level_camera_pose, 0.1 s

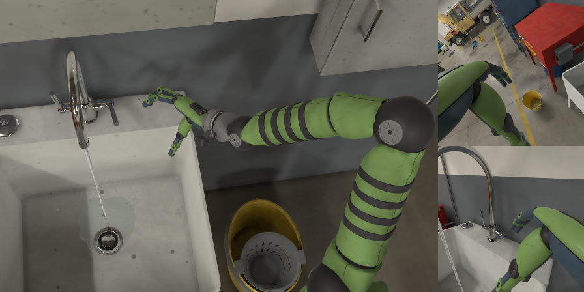R -35 1197 634, -59 81 -2, -46 -32 83, 118, tips 15 -28 141, 23 110 144, 6 110 144. L -129 913 -43, 0 100 0, 98 0 18, 118, tips 15 27 141, 23 -110 144, 6 -110 144. Camera 2199, 8 89 44, 100 -9 0
R491799408441581498454468583118t500500500i500500500m500500500 L468728239500600500598500518118t500500500i500500500m500500500

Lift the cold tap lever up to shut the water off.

R488804407436577499460468586118
